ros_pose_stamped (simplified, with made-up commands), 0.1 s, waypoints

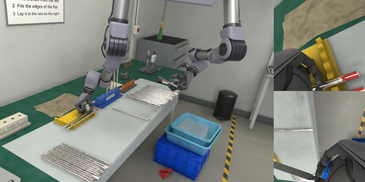R 118 -80 244, -21 98 0, -21 -4 -98, 0, tips 16 34 109, 21 52 110, 5 45 62, -12 43 55, -28 40 51. L 201 344 17, -26 -31 -91, -35 -85 39, 0, tips 15 -36 107, 21 -52 108, 5 -44 70, -11 -40 62, -27 -38 56. Base. Camera -938 417 646, 89 -27 -38, -24 -96 11
right_pose: {position: {x: 0.1185, y: -0.0801, z: 0.2437}, orientation: {x: -0.706, y: -0.001, z: 0.151, w: 0.692}}
right_gripper: {position: 0.0000}
right_thumb: {thumb_x: 0.0155, thumb_y: 0.0338, thumb_z: 0.1090}
right_index: {index_x: 0.0213, index_y: 0.0520, index_z: 0.1102}
right_middle: {middle_x: 0.0050, middle_y: 0.0446, middle_z: 0.0624}
right_ring: {ring_x: -0.0118, ring_y: 0.0430, ring_z: 0.0554}
right_little: {little_x: -0.0277, little_y: 0.0399, little_z: 0.0512}
left_pose: {position: {x: 0.2006, y: 0.3436, z: 0.0167}, orientation: {x: 0.957, y: -0.203, z: -0.096, w: 0.184}}
left_gripper: {position: 0.0000}
left_thumb: {thumb_x: 0.0149, thumb_y: -0.0360, thumb_z: 0.1072}
left_index: {index_x: 0.0214, index_y: -0.0524, index_z: 0.1085}
left_middle: {middle_x: 0.0050, middle_y: -0.0439, middle_z: 0.0700}
left_ring: {ring_x: -0.0114, ring_y: -0.0401, ring_z: 0.0620}
left_little: {little_x: -0.0271, little_y: -0.0377, little_z: 0.0562}
base: {forward: 0.0000, left: 0.0000, turn_left: 0.000}

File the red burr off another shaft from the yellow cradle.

right_pose: {position: {x: 0.1187, y: -0.0798, z: 0.2439}, orientation: {x: -0.706, y: -0.001, z: 0.149, w: 0.692}}
right_gripper: {position: 0.0009}
right_thumb: {thumb_x: 0.0185, thumb_y: 0.0464, thumb_z: 0.1021}
right_index: {index_x: 0.0203, index_y: 0.0404, index_z: 0.1022}
right_ring: {ring_x: -0.0117, ring_y: 0.0430, ring_z: 0.0563}
right_little: {little_x: -0.0274, little_y: 0.0400, little_z: 0.0521}
left_pose: {position: {x: 0.2015, y: 0.3435, z: 0.0167}, orientation: {x: 0.957, y: -0.202, z: -0.092, w: 0.188}}
left_thumb: {thumb_x: 0.0181, thumb_y: -0.0516, thumb_z: 0.0996}
left_index: {index_x: 0.0204, index_y: -0.0393, index_z: 0.0990}
left_middle: {middle_x: 0.0050, middle_y: -0.0438, middle_z: 0.0685}
left_ring: {ring_x: -0.0114, ring_y: -0.0401, ring_z: 0.0605}
left_little: {little_x: -0.0271, little_y: -0.0377, little_z: 0.0550}
base: {forward: -0.0002, left: 0.0001, turn_left: 0.000}
